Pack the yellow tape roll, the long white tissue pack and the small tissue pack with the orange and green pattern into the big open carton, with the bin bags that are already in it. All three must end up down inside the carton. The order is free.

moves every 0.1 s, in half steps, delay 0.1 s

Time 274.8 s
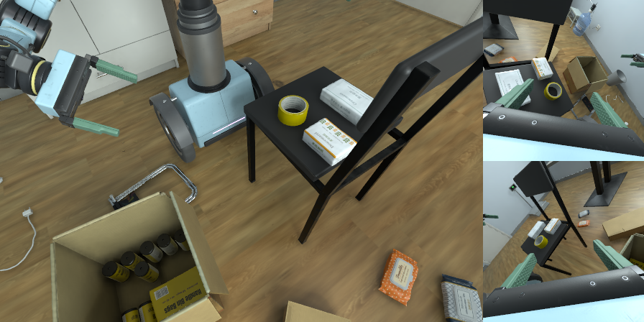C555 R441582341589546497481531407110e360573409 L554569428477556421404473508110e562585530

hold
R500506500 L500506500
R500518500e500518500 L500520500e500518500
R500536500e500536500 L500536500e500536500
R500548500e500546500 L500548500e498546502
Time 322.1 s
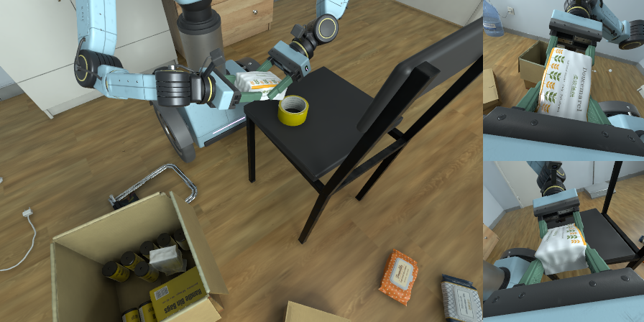C555 R503605381576542550555500417066e401598394 L508610385425543450444500583072e570535463

R500500500500500500497
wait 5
L500500500500500500539
hold
hold
hold
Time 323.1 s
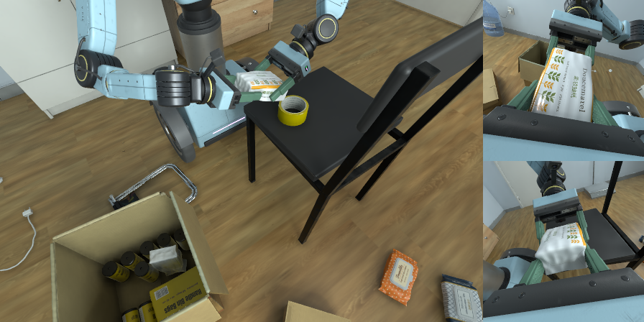C555 R503605381576542550555500417066e401598394 L508610385425543450444500583088e570535463

R500498500500500500497
hold
L504496502
R500500500 L517488511
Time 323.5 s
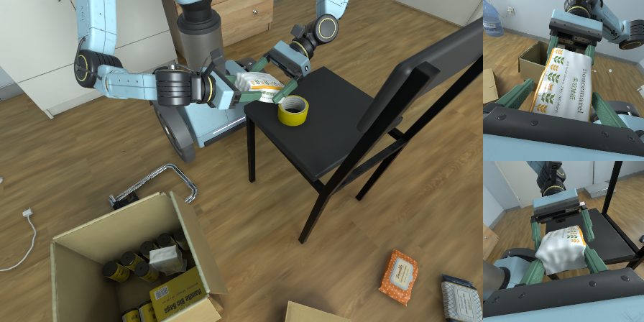C555 R503605381576542550555500417065e401598394 L508610385425543450444500583110e570535463

R494500496500502500500 L536480525
R479498484498508504500 L555472540
R459498467496516506500 L564470549500496500500
R440500452493526511500 L566480555504486498500
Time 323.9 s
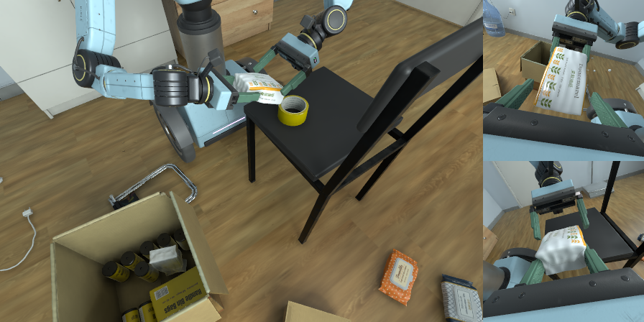C555 R502605380576543549554501416065e399597394 L514607389425543450444500583110e574530468

R430502443493532515500 L565492559508476495500
R432504443497534516500 L563500562508470493500
R440508446503532518500 L563506564510468493500
R444512452503532520500e456482503 L561508566512468493500
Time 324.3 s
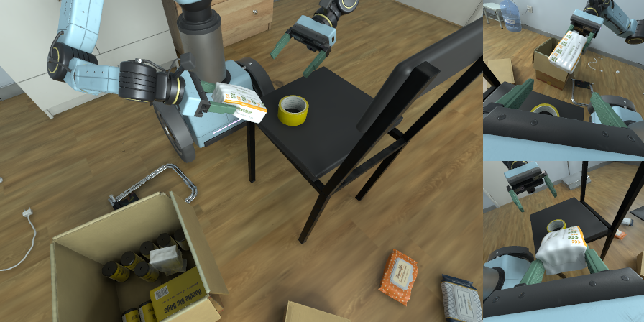C555 R487605368580553529533502406065e384593395 L530603402436547440431499573110e583525485

R446516454503532520497 L561508566509470491500
R449516456503534520500 L561508566509470491500
R449514456503532520500 L559508564510470493500
R449514458503530520500 L550506554508472493500
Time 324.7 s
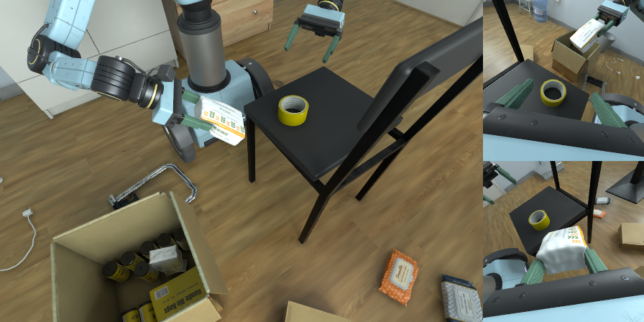C555 R475608358576564511508508401063e374588396 L544605416454555430416499554110e589526508

R451514457503530520500 L541506543508478495500
R449514458503532520500 L533504534506484496500
R445514456503532520500 L524502526504488498500
R445514456504532522500 L513502515
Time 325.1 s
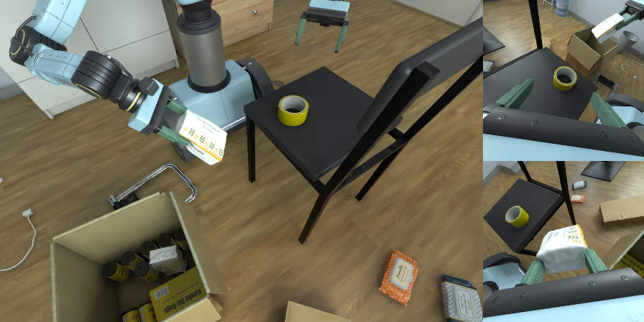C555 R466611350568573498486510401063e368583395 L553606426468560427408500540110e589530525

R445516456504532522500 L504502504502498500500
R445514456504532522500
R445512456501532520500
R445512456501532520500
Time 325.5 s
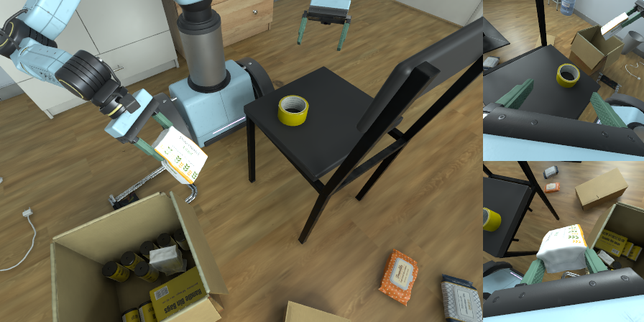C555 R452615340552584485459509409063e365578394 L555606428471561426407500536110e589530528

R443516458504532522500
R443520462504532522500
R445528466505532520497
R450542474511530519500
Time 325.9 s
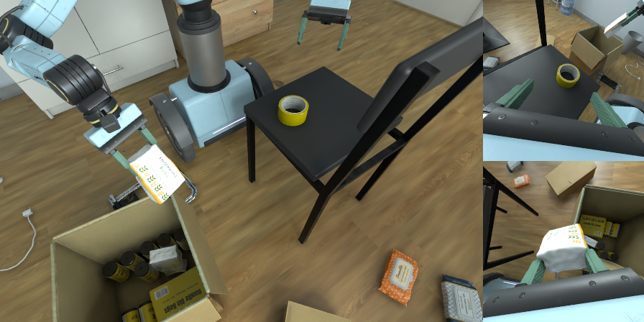C555 R441618332536590477439504421063e365576393 L555606428471561426407500536110e589530528

R455556481517530517500
R459566487519528517500
R461572491519528517500
R461574493519528517500e540528495
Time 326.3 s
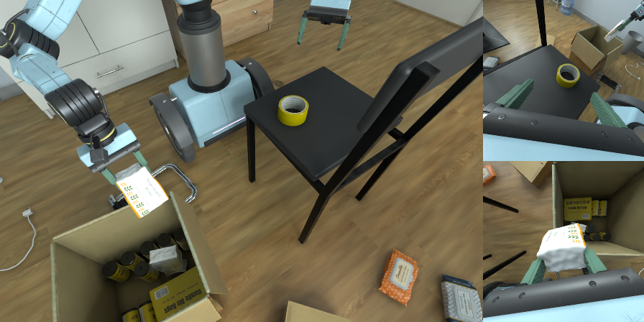C555 R429630326517597482421502439062e370578391 L555606428471561426407500536110e589530528

R463576493519526515500
R472584496515520511500
R480592497509514507500
R490598501504506504500
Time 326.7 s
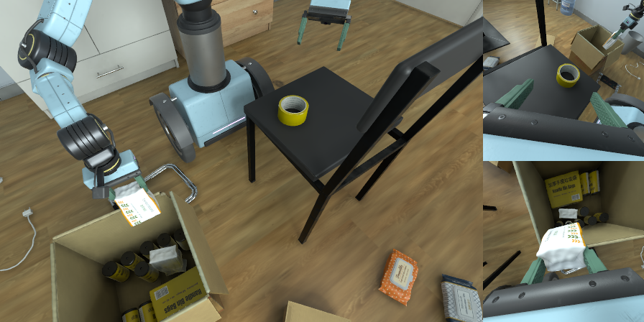C555 R422645325505600493411502454062e379584390 L555606428471561426407500536110e589530528

R496602502
R498606502
R500604502
R502592502
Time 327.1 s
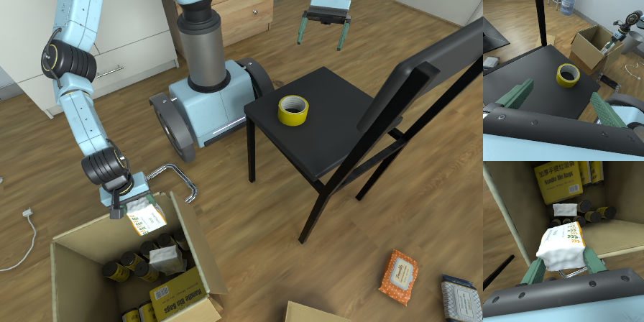C555 R420667325503600497409501458062e389590391 L555606428471561426407500536110e589530528

R500578500
R500558498496500500500
R500540500
R500520500
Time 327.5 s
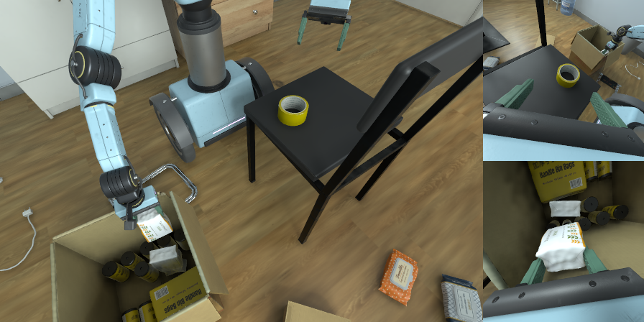C555 R420687325503600497409501458062e404593389 L555606428471561426407500536110e589530528

hold
hold
hold
hold
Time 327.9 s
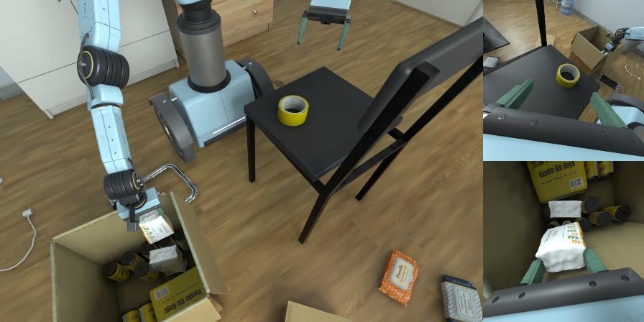C555 R421690326503600496409501458062e409592388 L555606428471561426407500536110e589530528

hold
hold
hold
hold
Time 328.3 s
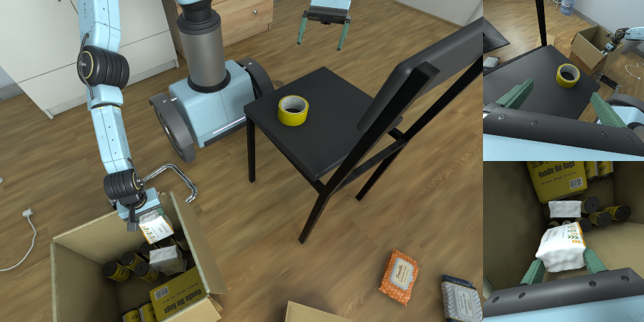C555 R420690326503600496409501458062e409592388 L555606428471561426407500536110e589530528

hold
R500500500500500502536
hold
hold
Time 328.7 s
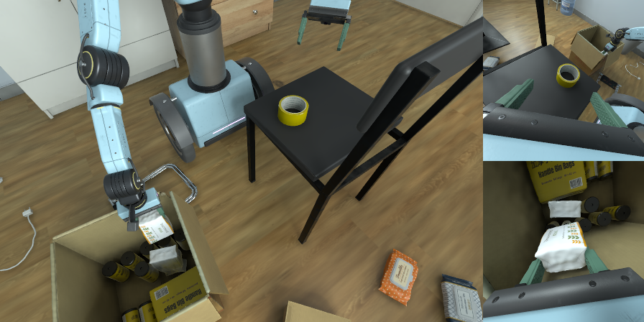C555 R420690326503600496409500458064e409592388 L555606428471561426407500536110e589530528

hold
hold
hold
hold
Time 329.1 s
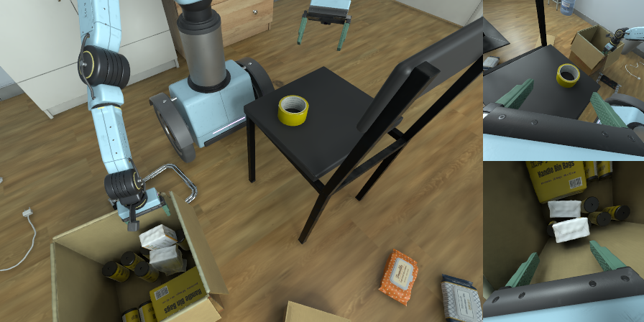C555 R420690326502600496409500458098e409592388 L555606428471561426407500536110e589530528

hold
hold
hold
hold
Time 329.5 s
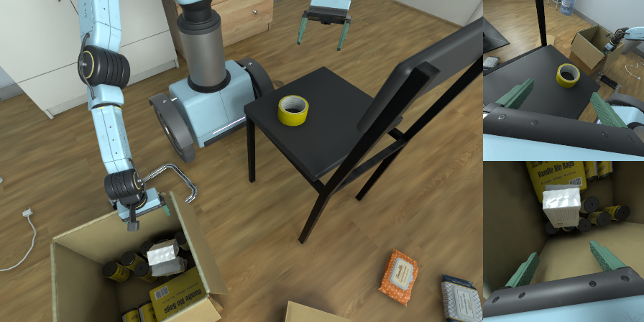C555 R420690326502600496409500458098e409592388 L555606428471561426407500536110e589530528

hold
hold
hold
hold
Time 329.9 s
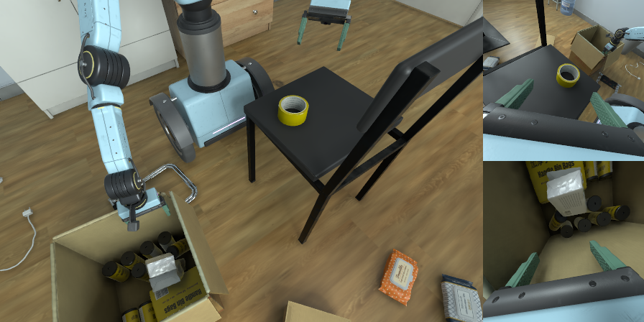C555 R420690326502600496409500458098e409592388 L555606428471561426407500536110e589530528

hold
hold
hold
hold
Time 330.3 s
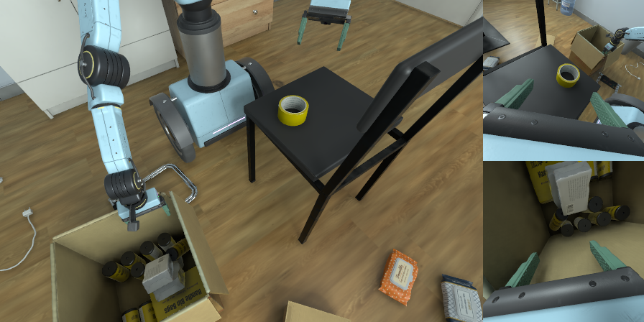C555 R420690326502600496409500458098e409592388 L555606428471561426407500536110e589530528

hold
hold
hold
hold
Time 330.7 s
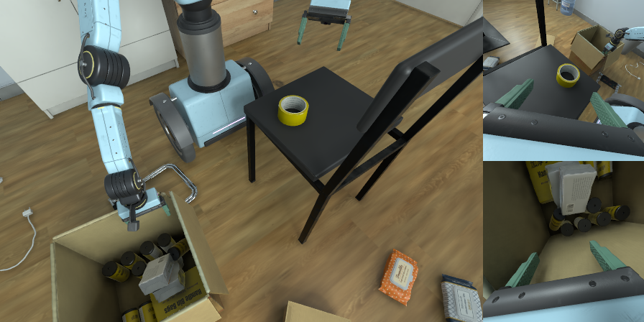C555 R420690326502600496409500458098e409592388 L555606428471561426407500536110e589530528

hold
hold
hold
hold
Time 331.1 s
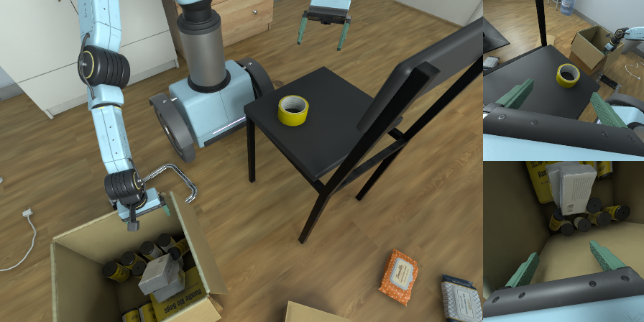C555 R420690326502600496409500458098e409592388 L555606428471561426407500536110e589530528

hold
R502480498
R502458498
R498432500
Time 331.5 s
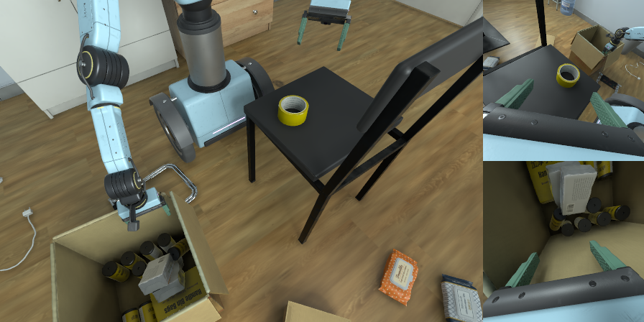C555 R421688325502600496409500458098e406593389 L555606428471561426407500536110e589530528

R502410502502500498500e417490510
R506398504e426482507
R511396507500500498512e440478502
R521398512496494496500
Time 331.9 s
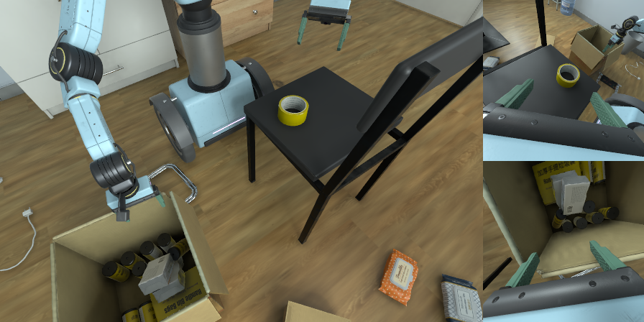C555 R421670325502600496409500458098e388591391 L555606428471561426407500536110e589530528

R531402518492488495500
R540408523489486493500
R546408527489486491500
R548412531489486491500
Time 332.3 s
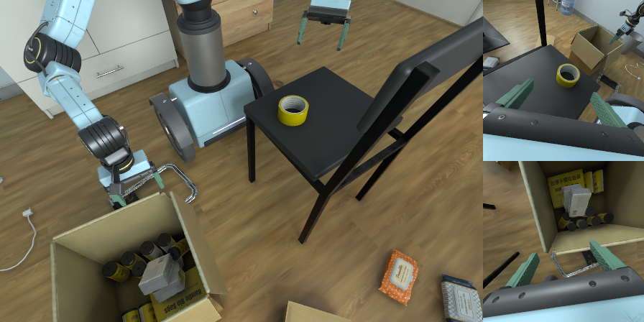C555 R426651329505599490412500452098e377586393 L555606428471561426407500536110e589530528

R553418534487484491500
R561434540489484491500
R567450545491486491500
R578466552493486492500
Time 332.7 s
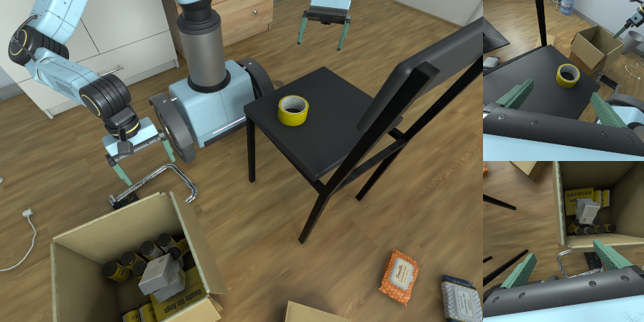C555 R437633336513597482418500443110e372582393 L555606428471561426407500536110e589530528

R584480558496486494500
R589490562495486492500
R589492564495486492500e548536502
R589492564495484492500
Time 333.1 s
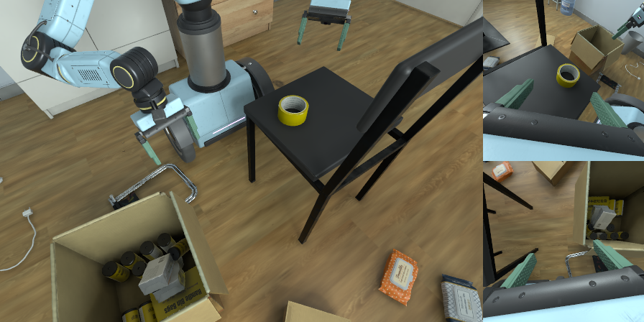C555 R457626349521595478425501434110e378586392 L555606428471561426407500536110e589530528

R589492564496484494500
R589492562496486494500
R589492564493486492500
R587492564493486492500
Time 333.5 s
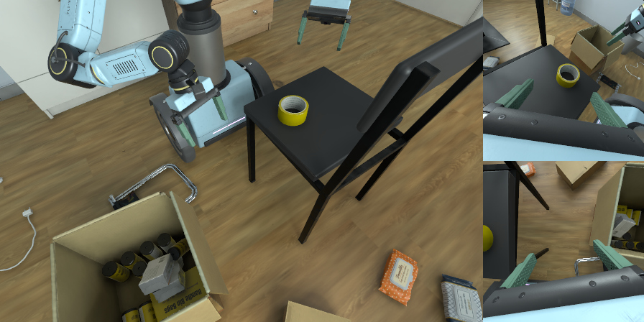C555 R476624363528593477433502426110e391593392 L555606428471561426407500536110e589530528

R589492564495486492500
R589492564496486494500
R589492566496486494500
R587496564493484492500
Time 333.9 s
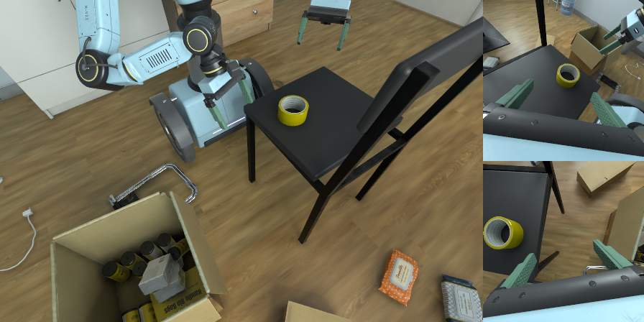C555 R496622376534591476442501419110e406597393 L555606428471561426407500536110e589530528

R587502562493484492500
R585510562496488494500
R583520562498490494500e565498513
R574526555500492496500e555492510
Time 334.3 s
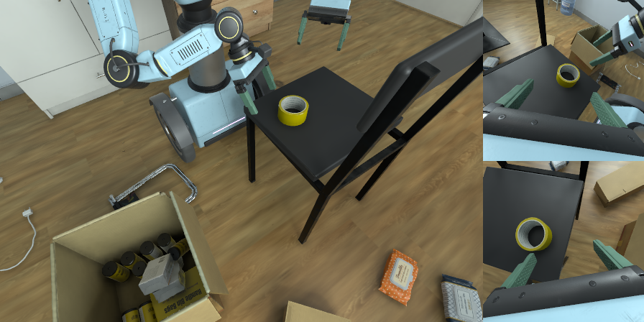C555 R513622388540588477450500414110e422600397 L555606428471561426407500536110e589530528

R562526546500494496500e548486502
R547522537500494496500e536490501
R534516526
R519508513500498498500
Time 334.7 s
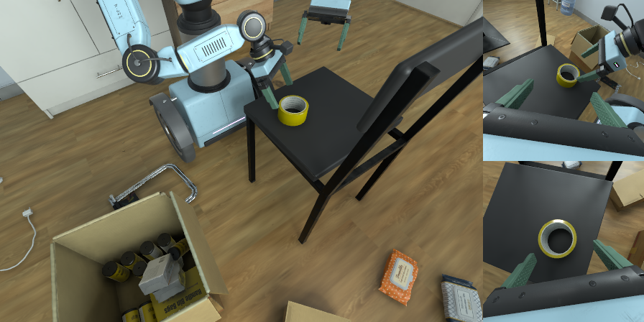C555 R529628400544587478455500411110e433597398 L555606428472561426407500536110e589530528

hold
R498502500
hold
R500500500
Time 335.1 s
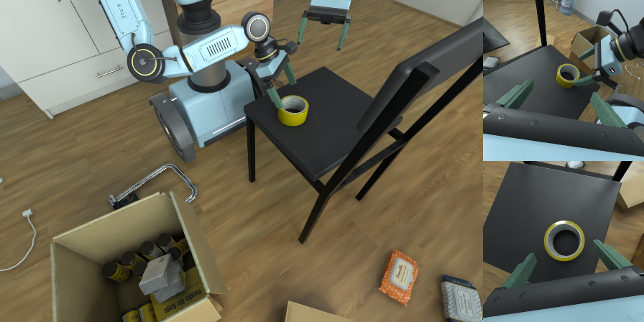C555 R532629402545586478456501410110e435598399 L555606428471561426407500536110e589530528

hold
hold
R504506496
R509516491498500502500e508490493
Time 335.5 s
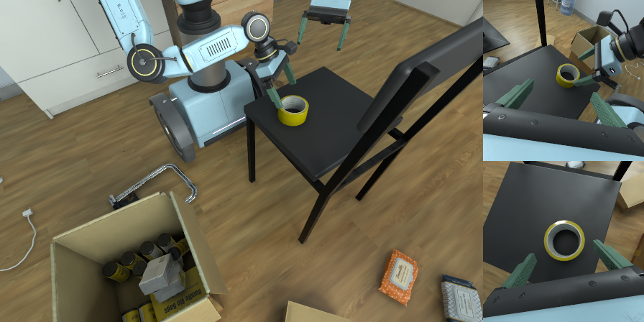C555 R532629402545586478456501410110e435598399 L555606428471561426407500536110e589530528

R517530489e513484489
R523540486e514488497
R523542486
R521536488
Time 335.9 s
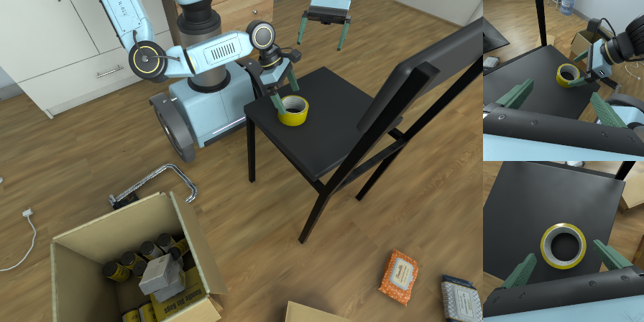C555 R535636399544587478456500410110e437596398 L555606428471561426407500536110e589530528

R514530493 L500500500
R510522495
R506512498
R502504500
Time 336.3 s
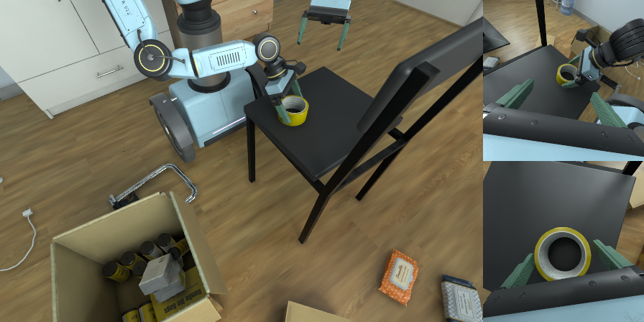C555 R538642397544587478456500410110e440596400 L555606428471561426407500536110e589530528

hold
R500500500500500500496
hold
R500500500500500500496
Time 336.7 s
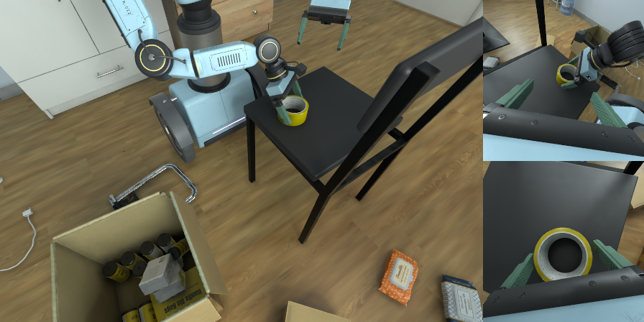C555 R539643397544587478456500410106e440596400 L555606428471561426407500536110e589530528

hold
R500500500500500500496
hold
R500500500500500500496
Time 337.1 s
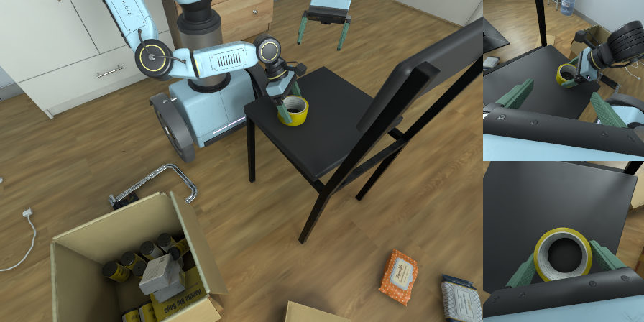C555 R539643397544587478456500410098e440596400 L555606428471561426407500536110e589530528

hold
R500500500500500500496
hold
R500500500500500500496
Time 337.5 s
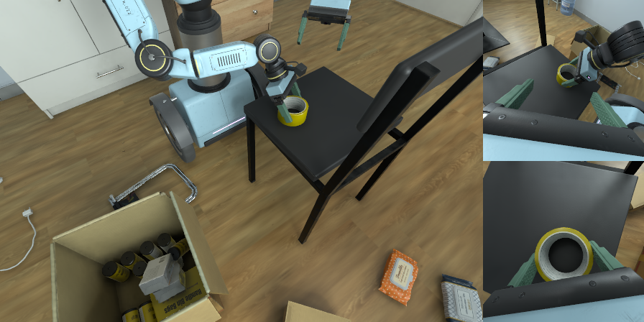C555 R539643397545587478456500410093e440596400 L555606428471561426407500536110e589530528

hold
hold
hold
hold
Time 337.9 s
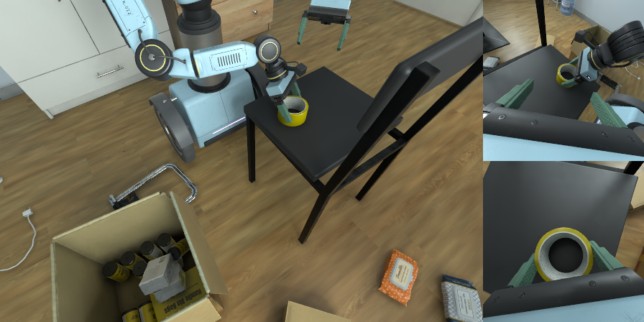C555 R539643397544587478456500410093e440596400 L555606428471561426407500536110e589530528

hold
hold
hold
hold
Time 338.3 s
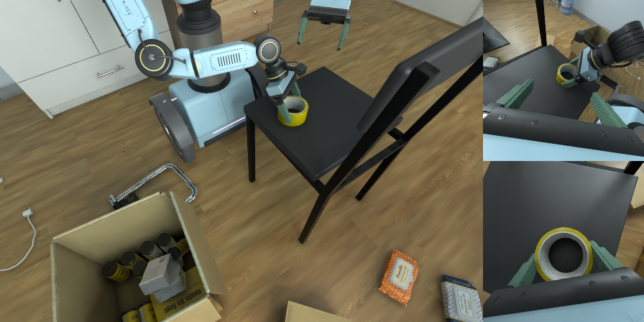C555 R539643397544587478456500410093e440596400 L555606428471561426407500536110e589530528

hold
R496478498500504498500
R490454495500508498500e494482476
R479436486498512498500e489472463
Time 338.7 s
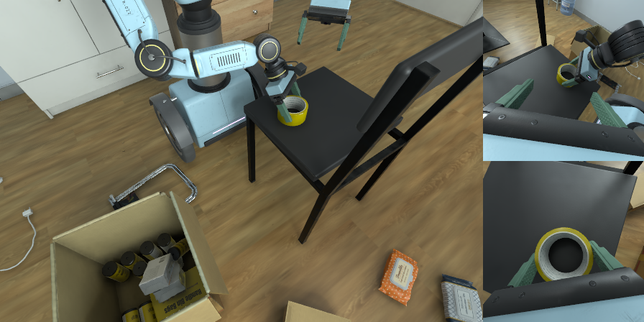C555 R539641397545587477455500411093e440596400 L555606428471561426407500536110e589530528

R466432476498516498500e479476463
R451446465500520498500
R438466454500522500500
R426488443500522502500
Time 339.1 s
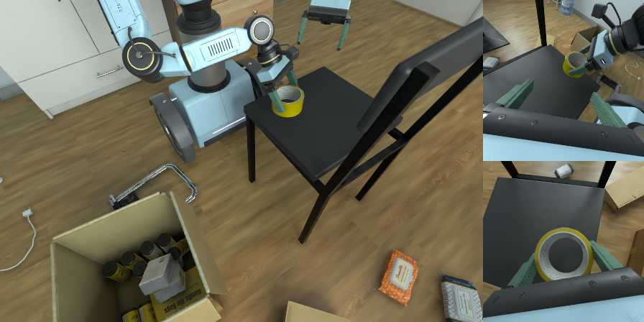C555 R531628392543585471445500417093e435591393 L555606428471561426407500536110e589530528

R419502436500524502500
R415510434500524500500
R417508434500522500500
R415508434500522502500
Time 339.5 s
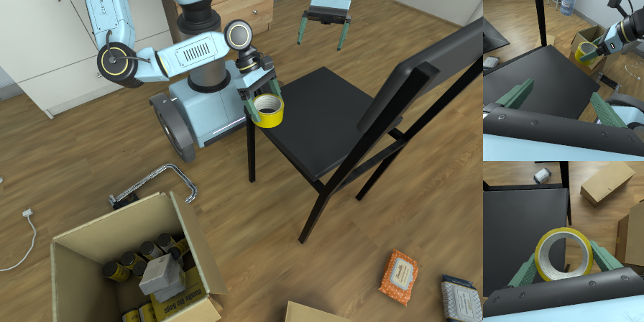C555 R516627381538586465433500426093e420591388 L555606428471561426407500536110e589530528

R415508432498522502500
R415510432498522500500
R415508434500524500500
R415508434500524502500
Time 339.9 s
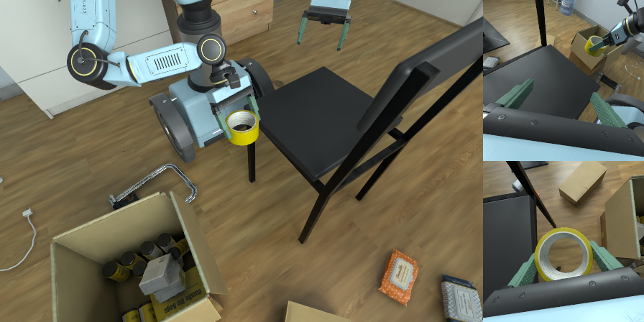C555 R495629365531586458420499440093e404590387 L555606428471561426407500536110e589530528

R415508434500522502500
R415510434500522500500
R415508434498524500500
R415508434498524502500
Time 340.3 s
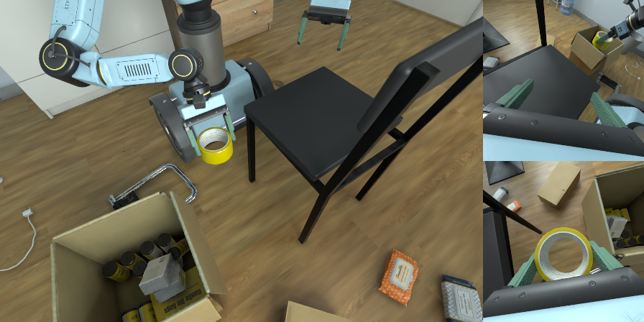C555 R479631353524586455412499452093e390586387 L555606428471561426407500536110e589530528

R415508434498522502500
R413508436500522500500e452470502
R413508434500522500500
R417514436500522500500
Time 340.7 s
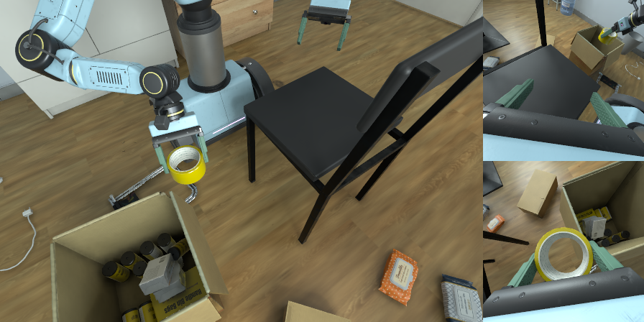C555 R457633337514586450404498471093e379581388 L555606428471561426407500536110e589530528

R419522436500522502500
R421532438500522502500
R425540439502522502500
R430548443502520502500
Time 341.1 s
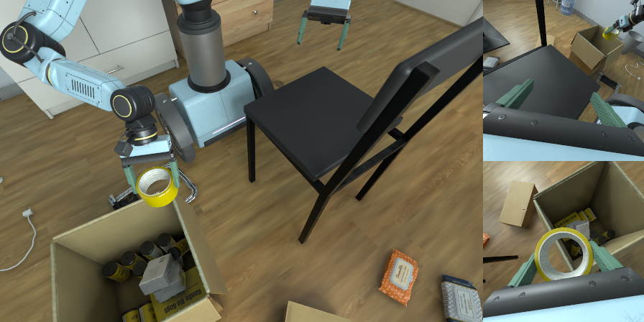C555 R440638323505586449401498487093e373578389 L555606428471561426407500536110e589530528

R434554445502520504500
R440564452502518504500
R453570461502516502500
R468582476
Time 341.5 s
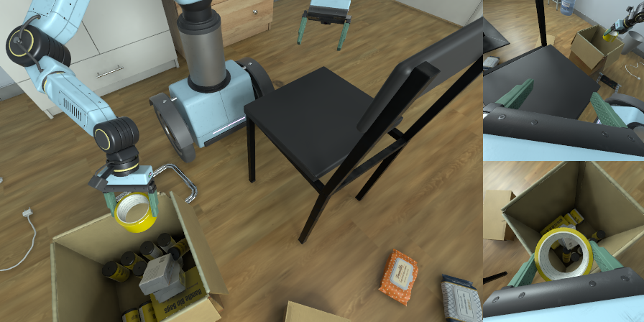C555 R425650311496587452400497502093e376580389 L555606428471561426407500536110e589530528

R483592485
R494600494
R500600498
R502590500
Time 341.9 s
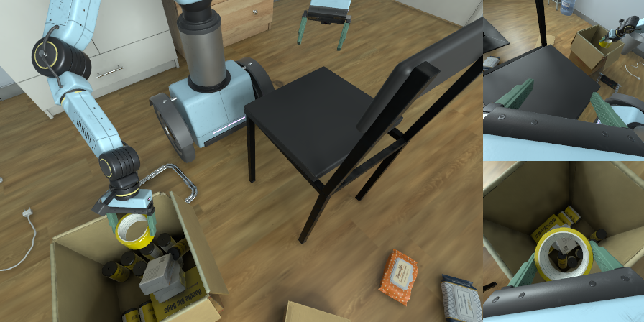C555 R420670307494588452400496506093e387588389 L555606428471561426407500536110e589530528

R502576500
R504556500
R504540500
R502520500
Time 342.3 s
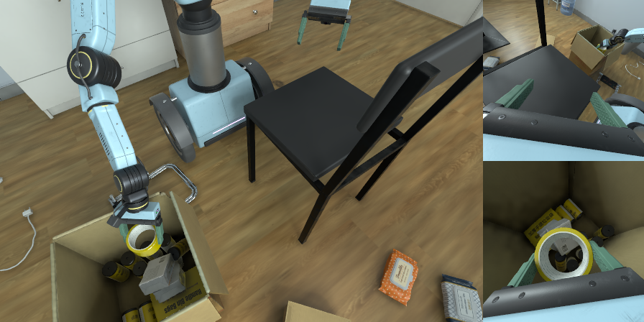C555 R419687307494588452400496506093e404594390 L555606428471561426407500536110e589530528

hold
hold
hold
R502500500
